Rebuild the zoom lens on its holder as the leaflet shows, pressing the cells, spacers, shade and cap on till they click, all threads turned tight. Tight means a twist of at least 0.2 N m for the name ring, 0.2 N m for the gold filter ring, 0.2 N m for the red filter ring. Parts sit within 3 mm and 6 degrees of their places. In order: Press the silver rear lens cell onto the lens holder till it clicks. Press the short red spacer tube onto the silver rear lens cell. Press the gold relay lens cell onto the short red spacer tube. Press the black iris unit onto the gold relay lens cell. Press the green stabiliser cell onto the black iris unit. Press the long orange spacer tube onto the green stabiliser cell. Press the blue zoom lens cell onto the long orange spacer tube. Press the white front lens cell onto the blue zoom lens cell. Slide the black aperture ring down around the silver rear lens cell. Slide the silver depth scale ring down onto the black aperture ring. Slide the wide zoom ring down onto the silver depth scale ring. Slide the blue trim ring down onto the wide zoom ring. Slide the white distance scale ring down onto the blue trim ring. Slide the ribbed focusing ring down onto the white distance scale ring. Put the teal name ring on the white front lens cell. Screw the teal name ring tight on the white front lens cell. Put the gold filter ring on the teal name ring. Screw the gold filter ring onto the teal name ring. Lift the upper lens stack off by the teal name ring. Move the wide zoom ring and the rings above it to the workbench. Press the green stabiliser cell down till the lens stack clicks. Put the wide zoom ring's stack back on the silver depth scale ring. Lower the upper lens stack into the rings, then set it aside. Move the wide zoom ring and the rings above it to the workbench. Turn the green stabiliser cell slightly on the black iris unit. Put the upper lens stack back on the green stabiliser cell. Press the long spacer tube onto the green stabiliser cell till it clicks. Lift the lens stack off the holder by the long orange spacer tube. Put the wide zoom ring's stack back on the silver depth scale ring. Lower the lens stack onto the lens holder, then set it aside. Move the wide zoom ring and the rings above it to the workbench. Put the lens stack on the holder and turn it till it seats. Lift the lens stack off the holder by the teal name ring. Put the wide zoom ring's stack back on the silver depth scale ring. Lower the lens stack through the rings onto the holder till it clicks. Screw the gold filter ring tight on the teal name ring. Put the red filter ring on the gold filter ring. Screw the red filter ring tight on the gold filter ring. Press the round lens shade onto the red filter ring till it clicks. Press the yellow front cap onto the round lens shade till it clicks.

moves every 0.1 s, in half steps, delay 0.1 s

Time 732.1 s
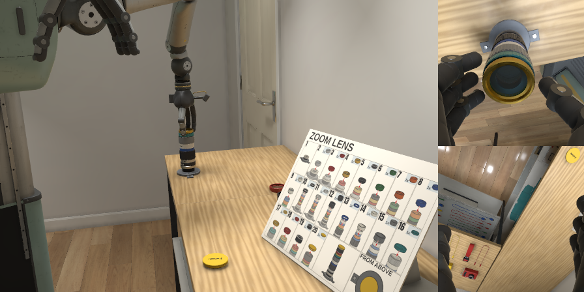C514 R446503438501600500577500564126t500425645i523574647m500574647r477574647e369423435 L463586663500600500487500401064t500539645i523462647m500457647r477464647e476463608

L498498500500494500500t500502500i500499500m500499500r500497500
L498498500500454500500t500503500i500498500r500497500e491488506
L500498500500412500500m500499500
L500498498500394500500i500498500m500501500
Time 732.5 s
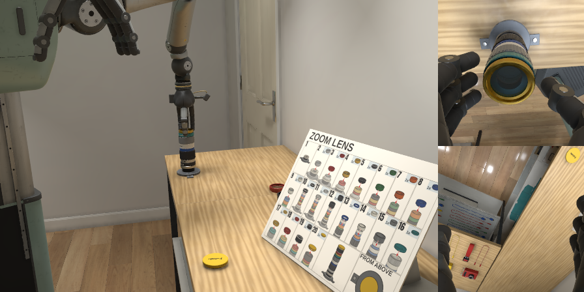C514 R446503438500600500577500564126t500425645i523574647m500574647r477574647e369423435 L464586663500600500512500401068t500542645i523460646m500457647r477459647e475462609

L500496502502394500500
L500498502500392500500
L499498502500392500500
L499498502500390500500
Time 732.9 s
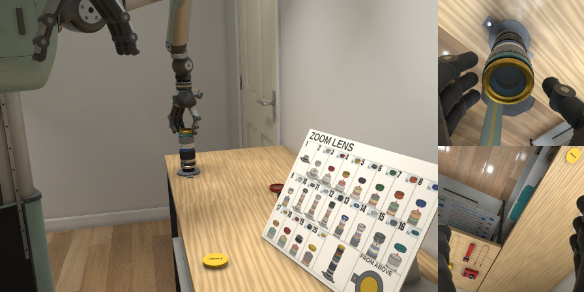C514 R446503438501600500577500564126t500425645i523574647m500574647r477574647e369423435 L464586663500600500581500441068t500543645i523458646m500457647r477459647e472459611

L497498503500390500500
L497498503500390500500
L497498503500390500500
L497498503500392500500e473480517
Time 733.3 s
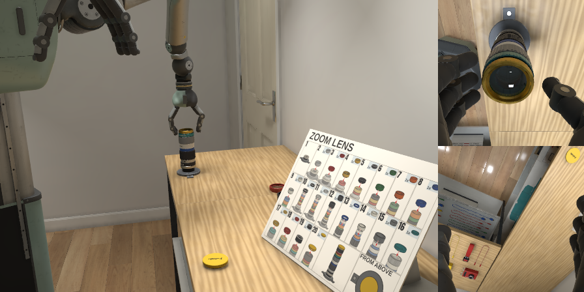C514 R446503438500600500577500564126t500425645i523574647m500574647r477574647e369423435 L465585663501600499598500519068t500543645i523458646m500457647r477459647e469456613

L497498503500390502500
L495498503500392502500
L496500501500390500500
L496498501500392500500
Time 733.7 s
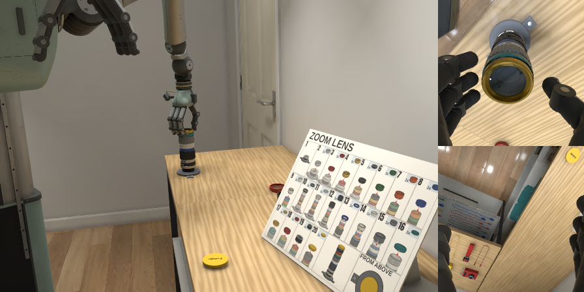C514 R446503438501600500577500564126t500425645i523574647m500574647r477574647e369423435 L464585664500600500552500586068t500543645i523458646m500457647r477459647e463452617

L494498501500390502500
L494498499500390502500
L494498499500392500500
L494498499500392500500
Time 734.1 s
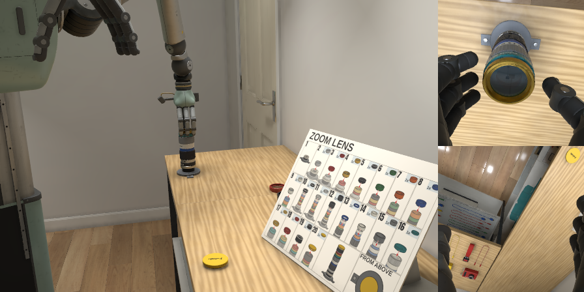C514 R446503438500600500577500564126t500425645i523574647m500574647r477574647e369423435 L464585664500600500471500596068t500543645i523458646m500457647r477459647e455448621

L496498499500392500500
L498498499500392502500
L495500497500392502500
L497500497500390500500
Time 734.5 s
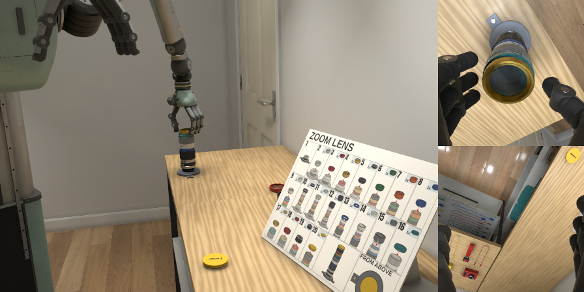C514 R446502438501600500577500564126t500425645i523574647m500574647r477574647e369423435 L463585664500600500415500553068t500543645i523458646m500457647r477459647e445447626

L498498499500398500500t500498500i500502500m500502500r500502500
L496498499500438500500i500501500m500501500r500501500
L496498499500478500500t500493500i500503500m500503500r500503500
Lt500499500i500501500r500501500
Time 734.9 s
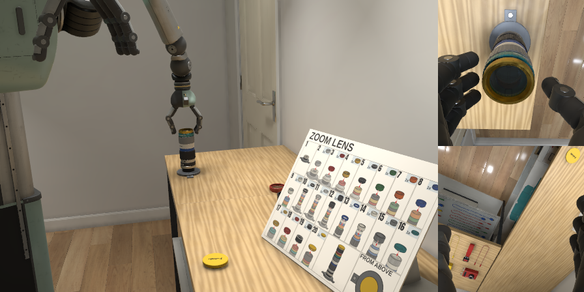C514 R446502438501600500577500564126t500425645i523574647m500574647r477574647e369423435 L463585664501600500401500486066t500542645i523459646m500458647r477459647e436447630

Lt500495500i500503500m500503500r500503500
Lt500502500i500501500m500501500r500500499
hold
Lt500502500r500499500
hold
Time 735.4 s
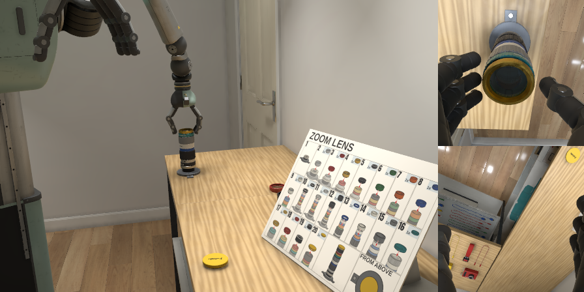C514 R446503438500600500577500564126t500425645i523574647m500574647r477574647e369423435 L463585664500600500401500486062t500541645i523461647m500461647r477461646e436447630

L498498500t500498500i500502500m500502499r500502500
L498496500i500501500m500501500r500501500
Lt500494500i500503500m500503500r500503500
Lt500497500
Lt500495500i500506500m500506500r500506500
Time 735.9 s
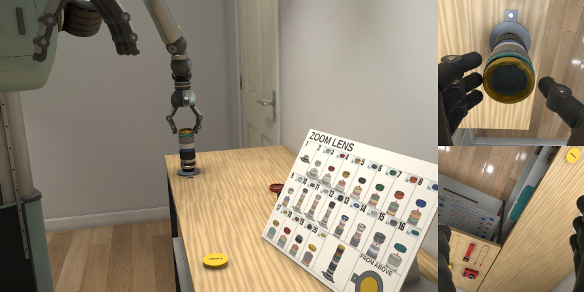C514 R446503438501600500577500564126t500425645i523574647m500574647r477574647e369423435 L463585664500600500401500486059t500539645i523462647m500462647r477462646e436447630

Lt500493500i500508500m500508500r500508500
Lt500490500i500511500m500501500r500511500
Lt500497500i500500499m500501500r500500499
Lt500494498i500500499m500505498r500500499
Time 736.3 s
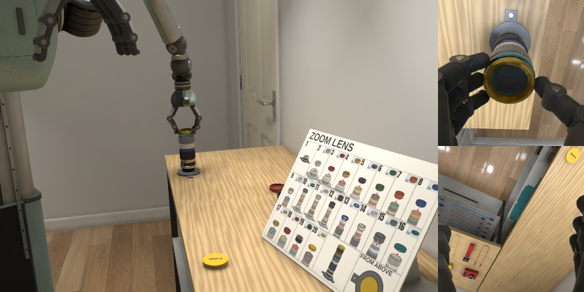C514 R446503438501600500577500564126t500425645i523574647m500574647r477574647e369423435 L463585664500600500401500486051t500532645i523471647m500464647r477471647e436447630

Lt500489497i500501499m500511498r500501499
L498498500i500504499
Lt500486497i500507499m500514498r500506499
Lm500515498r500506500
Lt500486497
L498500500m500515498
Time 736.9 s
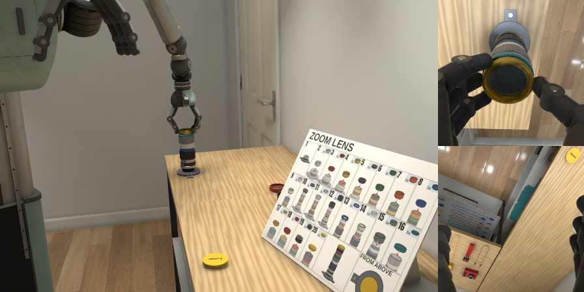C514 R446503438501600500577500564126t500425645i523574647m500574647r477574647e369423435 L463585664500600500401500486049t500531644i523472645m500464647r477472645e436447630

Lr500503499
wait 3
L496500501500532500500
L496500501500562500500
L498500500500572498500
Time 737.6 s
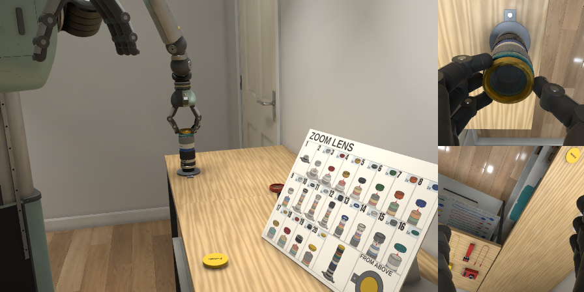C514 R446503438501600500577500564126t500425645i523574647m500574647r477574647e369423436 L463585664500600500401500489048t500531645i523473645m500465647r477474646e438447629

L498500500500572498500
L496500501500574500500
L496500501500572500500
L498500500500572498500
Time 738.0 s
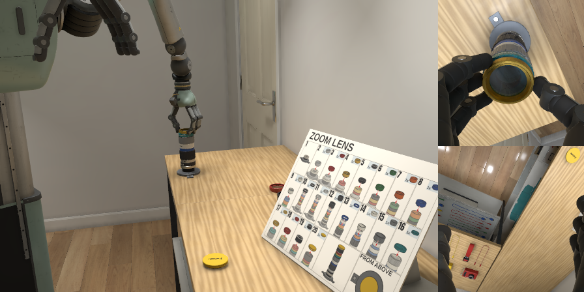C514 R446503438501600500577500564126t500425645i523574647m500574647r477574647e369423436 L463585664500600500413500549048t500531645i523473646m500465647r477474645e444447626

L498500500500572498500
L498500500500572500500e537508483
L498500500500572500500
L498500500500572500500
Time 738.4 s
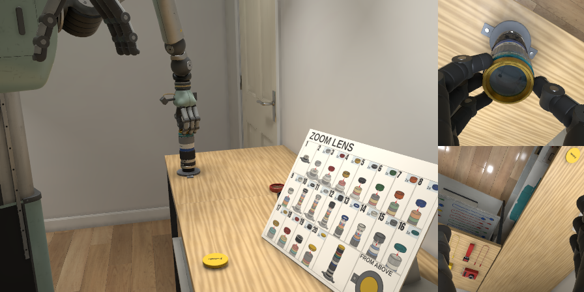C514 R446503438501600500577500564126t500425645i523574647m500574647r477574647e369423435 L464585664500600500451500587048t500531645i523473646m500465647r477474645e451447623

L498500500500568498500
L498500500500540498500
L496500501500514500500
hold
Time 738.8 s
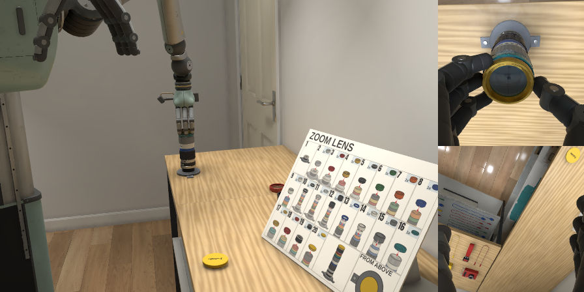C514 R446503438500600500577500564126t500425645i523574647m500574647r477574647e369423435 L464585664500600500494500600048t500531645i523473646m500465647r477474645e456449621

hold
L500500500500530500500
L500500500500560500500
L500500500500570498500
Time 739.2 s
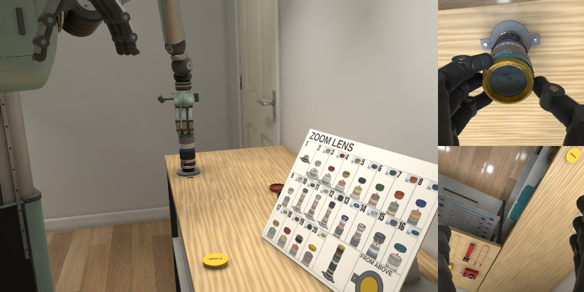C514 R446502438501600500577500564126t500425645i523574647m500574647r477574647e369423435 L464585664500600500505500600048t500531645i523473646m500465647r477474645e457449620

L500500500500572498500
L500500500500572500500
L500500500500572500500
L500500500500572498500
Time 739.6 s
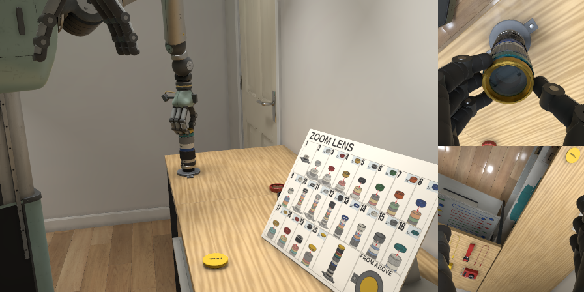C514 R446503438501600500577500564126t500425645i523574647m500574647r477574647e369423435 L464586664500600500556500583048t500531645i523473646m500465647r477474645e462452617

L500500498500572498500
L498500499500572500500
L498500499500572500500
L498500499500572498500
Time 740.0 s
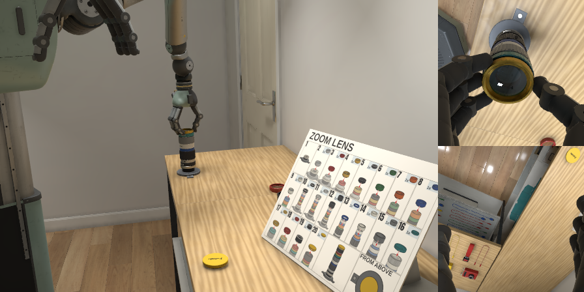C514 R446503438501600500577500564126t500425645i523574647m500574647r477574647e369423435 L465586664500600500591500541048t500531645i523473646m500465647r477474645e467454614

L498500499500568498500
L498500500500542500500
L498500500500514500500
hold
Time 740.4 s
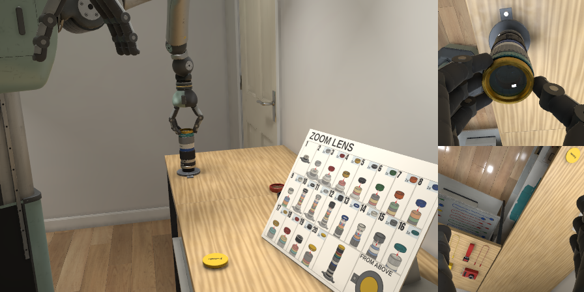C514 R446503438501600500577500564126t500425645i523574647m500574647r477574647e369423435 L465586663500600500600500499048t500531645i523473646m500465647r477474645e469456613

hold
L498500499500530500500
L498502499500562500500
L498502499500572500500
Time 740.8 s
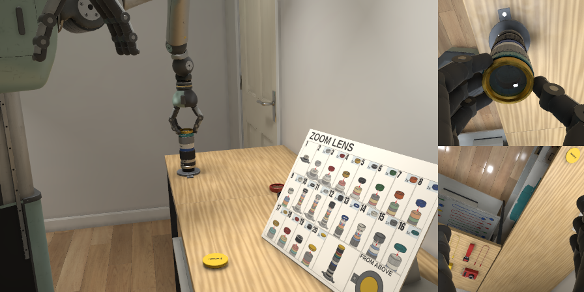C514 R446502438501600500577500564126t500425645i523574647m500574647r477574647e369423435 L465586663500600500599500486048t500531645i523473646m500465647r477474645e470457612

L498502499500572498500
L496502499500572498500
L496502499500574500500
L496502499500574500500
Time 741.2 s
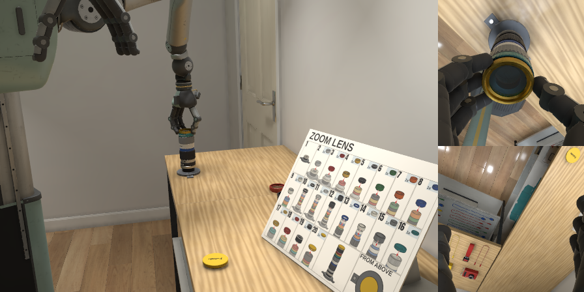C514 R446503438501600500577500564126t500425645i523574647m500574647r477574647e369423435 L464586663500600500578500437048t500531645i523473646m500465647r477474645e473459610

L496502499498572499500
L496502499498574499500
L496502499500572500500
L496502499500572500500
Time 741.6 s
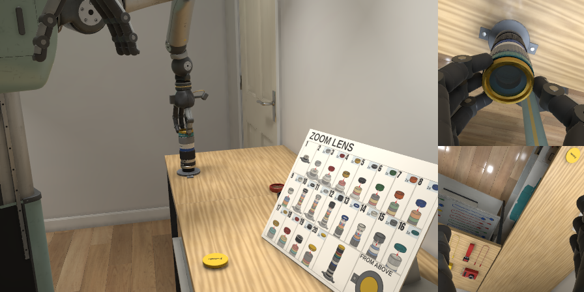C514 R446503438501600500577500564126t500425645i523574647m500574647r477574647e369423435 L464586663500600500533500406048t500531645i523473646m500465647r477474645e475462609

L496502499500568500500
L496502501500542500500
L498502500500514498500
hold
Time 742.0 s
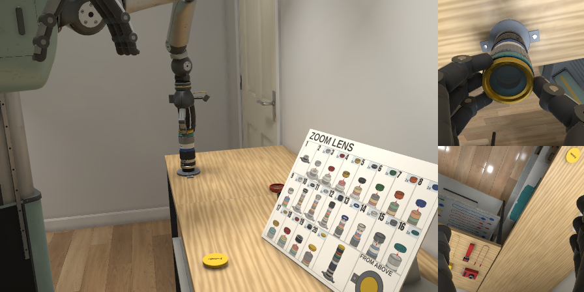C514 R446503438501600500577500564126t500425645i523574647m500574647r477574647e369423435 L463586663500600500490500401048t500531645i523473646m500465647r477474645e476463608

hold
L498500500t500490498i500503500m500512498r500502500
Lt500496500i500501500m500504500r500501500
L498500500t500501500i500499500m500499500r500499500
hold
Lt500501500i500499500m500499500r500499500
L496500501500500500500i500499500m500499500r500499500
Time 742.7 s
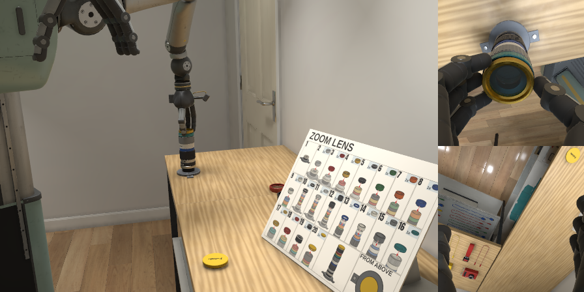C514 R446503438501600500577500564126t500425645i523574647m500574647r477574647e369423435 L463586663501600500487500401052t500532645i523472646m500463647r477473646e476463608

Lt500503500i500497500m500497500r500496500
Lt500508499i500490500m500493499r500489500
Lt500509500m500494500r500488501
Lt500506500i500493501m500497500r500492501
Lm500501500
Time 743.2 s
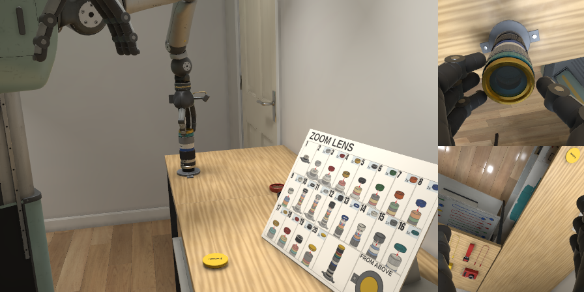C514 R446503438501600500577500564126t500425645i523574647m500574647r477574647e369423435 L463586663501600500487500401063t500538645i523464646m500458647r477464646e476463608

L498498500500492500500t500502500i500497501m500501500r500498500
L500498498500454500500t500503500i500497500m500499500r500497500
L500498498500414500500i500497500m500499500e488484509
L500498500500396500500m500501500
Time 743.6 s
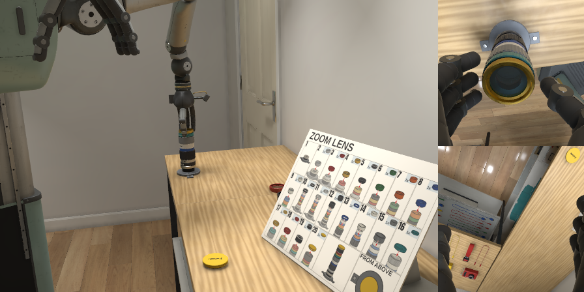C514 R446503438501600500577500564126t500425645i523574647m500574647r477574647e369423435 L464586663500600500503500400066t500541645i523460647m500458647r477460646e476463608

L500496502500392500500m500501500
L499496502500390500500t500501500
L499498502500390500500
L499498502500390500500
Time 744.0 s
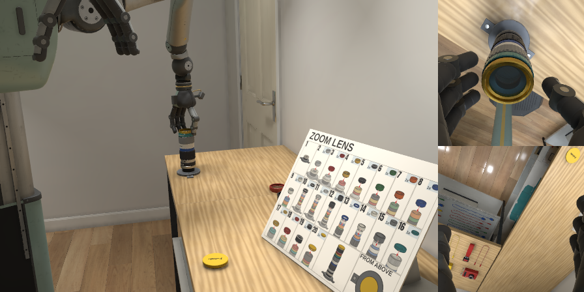C514 R446502438501600500577500564126t500425645i523574647m500574647r477574647e369423435 L464586663500600500574500432068t500543645i523458647m500458647r477459647e473459610

L499498504500390500500
L499498502500390500500
L497498503500392500500
L497498503500392500500e473482517
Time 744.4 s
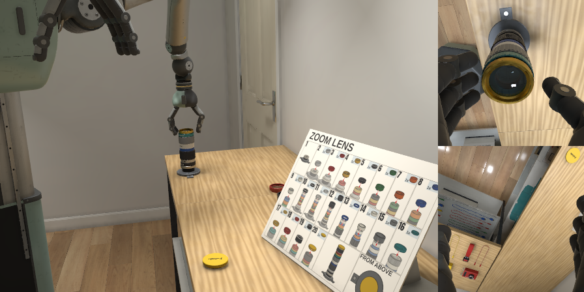C514 R446503438500600500577500564126t500425645i523574647m500574647r477574647e369423435 L465586663501600500600500510068t500543645i523458647m500458647r477458647e469456613

L495498503500390502500
L495498503500392502500
L494498501500392500500
L496498501500392500500
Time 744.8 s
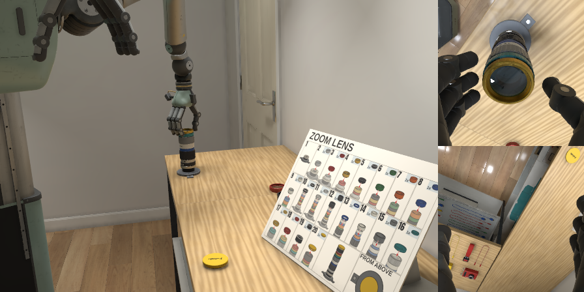C514 R446502438501600500577500564126t500425645i523574647m500574647r477574647e369423436 L464586664500600500560500580068t500543645i523458647m500458647r477458647e463452617

L494498501500392502500
L494498499500392502500
L496498499500392500500
L496498499500390500500
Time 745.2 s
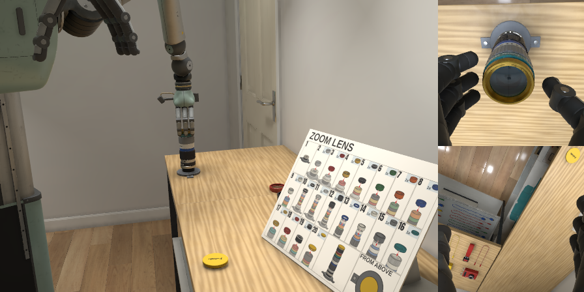C514 R446503438500600500577500564126t500425645i523574647m500574647r477574647e369423436 L464586664500600500492500600068t500543645i523458647m500458647r477458647e455449621

L494498499500392500500
L495498497500392500500
L495498497500394502500
L498498499500392502500
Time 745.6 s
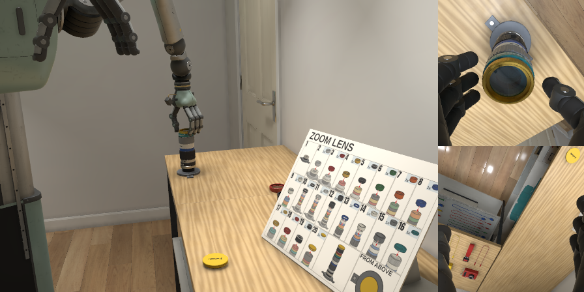C514 R446503438500600500577500564126t500425645i523574647m500574647r477574647e369423436 L463585664501600500415501553068t500543645i523458647m500458647r477458647e445447626

L498498499500400500500t500498500i500502500m500502500r500502500
L498500499500436500500i500501500m500501500r500501500
Lt500493500i500503500m500503500r500504500
L498498500t500499500i500501500m500501500r500501500
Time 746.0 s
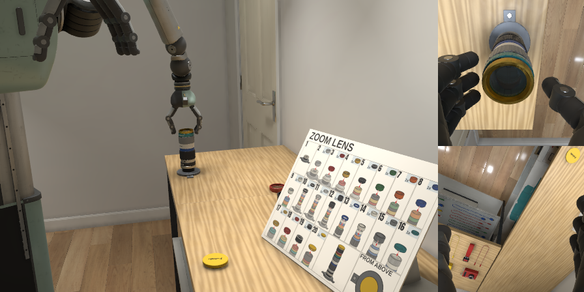C514 R446503438500600500577500564126t500425645i523574647m500574647r477574647e369423436 L463585664500600500400500490067t500543645i523459647m500458647r477459647e437447629

Lt500495500i500503500m500503500r500503500
Lt500502500i500501500m500501500r500499500
Lr500499500
Lt500502500i500499500r500499500
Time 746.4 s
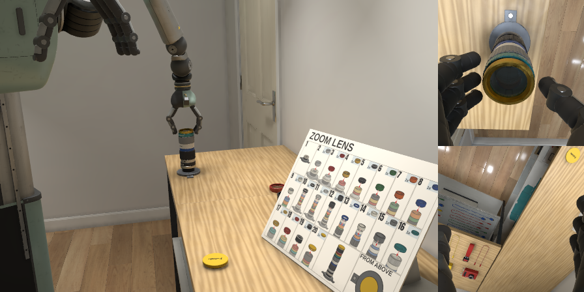C514 R446503438500600500577500564126t500425645i523574647m500574647r477574647e369423436 L463585663500600500401500486062t500540645i523461647m500461647r477461647e437447629

hold
Lt500498500i500502500m500502500r500502500
L498496500i500501500m500501500r500501500
Lt500494500i500503500m500503500r500503500
Lt500497500
L496498501t500495500i500506500m500506500r500506500
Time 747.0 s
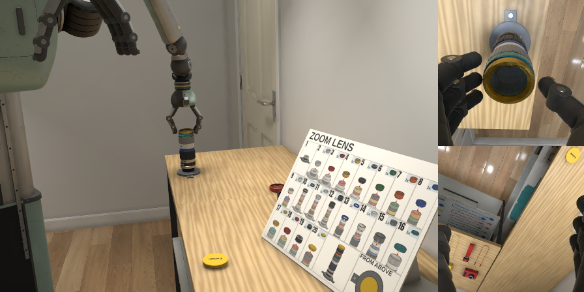C514 R446503438501600500577500564126t500425645i523574647m500574647r477574647e369423436 L463585664500600500401500487058t500538645i523462647m500462647r477462647e437447629

Lt500493500i500508500m500508500r500508500
Lt500490500i500511500m500511500r500511500
Lt500495500i500505500m500499500r500505500
Lt500501500i500505500r500505500
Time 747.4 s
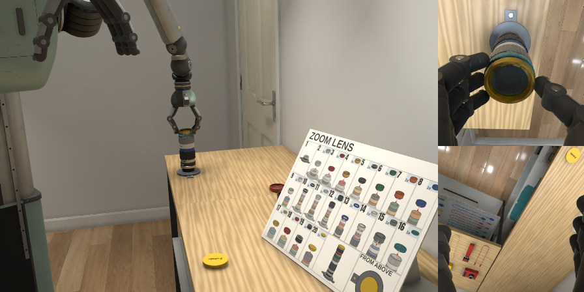C514 R446503438501600500577500564126t500425645i523574647m500574647r477574647e369423436 L463585664500600500401500487050t500533645i523470647m500466647r477469647e437447629

Lt500496499i500501500m500504499r500501500
Lt500490498i500504499m500510498r500504499
Lt500484496i500507498m500512498r500506498
Lt500484496m500512498r500507498
Lt500484496i500507498m500513498
Li500507498
hold
L498500500
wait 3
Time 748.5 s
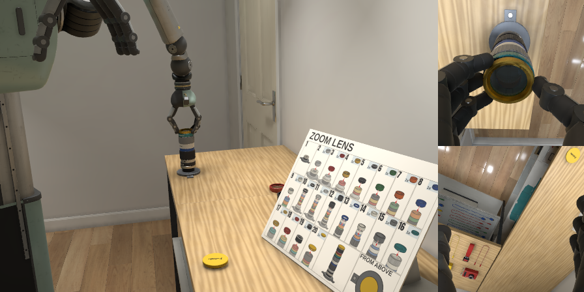C514 R446503438501600500577500564126t500425645i523574647m500574647r477574647e369423436 L463585664500600500401500487048t500531645i523474646m500465647r477474646e437447629

hold
hold
L498502500
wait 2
L498502500500528498500
L498502500500558498500
L498502500500570500500
L498502500500570500500
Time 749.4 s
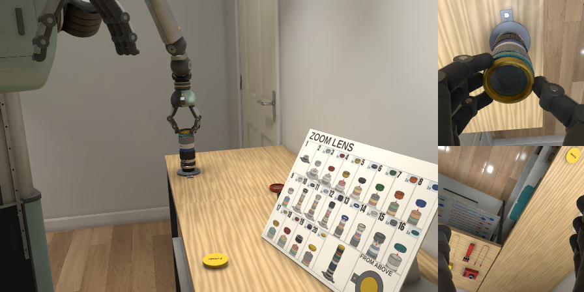C514 R446503438501600500577500564126t500425645i523574647m500574647r477574647e369423436 L463585664500600500400500501048t500531645i523474646m500465647r477474646e440447628

L498500500500570498500
L498502500500566498500
L498502500500542498500
hold
